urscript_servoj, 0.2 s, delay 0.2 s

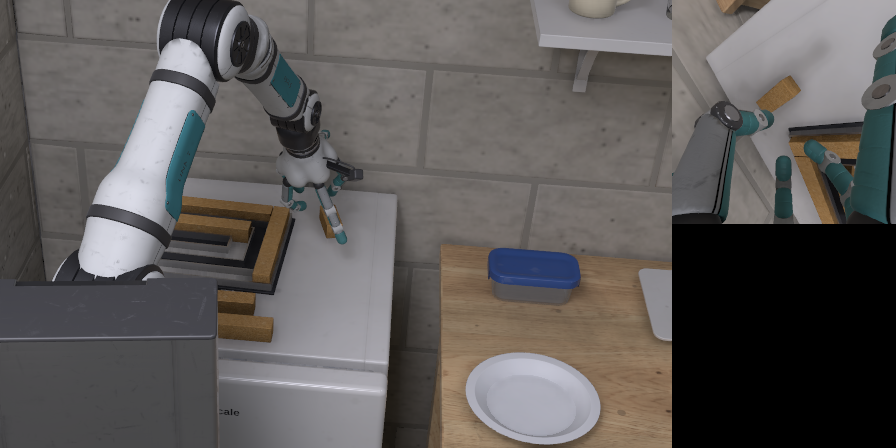R joints 25 43 91 1 19 -118, 698 -291 954, 41 -18 -89, 0 98 -20, 44, tips 0 -30 147, 113 -37 129, 18 24 147, -18 24 146, -113 -37 129. Torso joints 731. Base. Camera -1000 -148 2016, 83 -9 -55, -8 -100 5
servoj([0.4306, 0.7445, 1.5905, 0.0166, 0.3393, -2.0570])
rq_move(184)
set_thumb([0.000, -0.030, 0.147])
set_index([0.113, -0.037, 0.129])
set_middle([0.018, 0.024, 0.147])
set_ring([-0.018, 0.024, 0.146])
set_little([-0.113, -0.037, 0.129])
set_torso([0.731])
set_base([0.000, 0.000, 0.0000])

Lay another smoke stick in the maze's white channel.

servoj([0.4582, 0.8204, 1.4864, 0.0144, 0.3579, -2.1721])
set_index([0.112, -0.036, 0.130])
set_little([-0.113, -0.036, 0.129])
